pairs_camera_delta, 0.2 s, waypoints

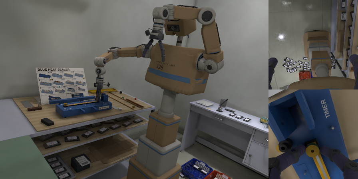R -297 77 1518, -15 96 26, 34 29 -89, 24, tips 0 -22 146, 0 19 146. L 108 -187 1067, -15 96 25, -68 -28 68, 126, tips 0 75 146, 0 -74 147. Base. Camera 600, 15 -96 -25

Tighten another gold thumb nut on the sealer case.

R: position x=-1 y=+0 z=+0 rotation rx=+7.4 ry=-48.4 rz=-13.1 grip=+4 thumb thumb_x=+0 thumb_y=-2 thumb_z=+0 index index_x=+0 index_y=+3 index_z=+0 | L: position x=+0 y=+0 z=+1 rotation rx=+0.0 ry=+0.0 rz=+0.1 | base forward=+0 left=+0 turn_left=+0.0
